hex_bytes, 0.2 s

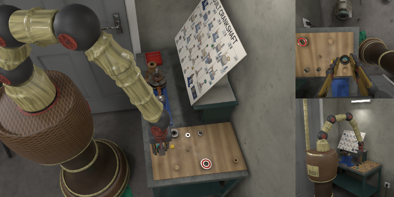R -11 974 394, -1 100 1, -99 -1 -11, 35. Base. Camera 1096, -6 82 57, 100 7 0

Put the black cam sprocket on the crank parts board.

8E38179F6800800800C6A800800800
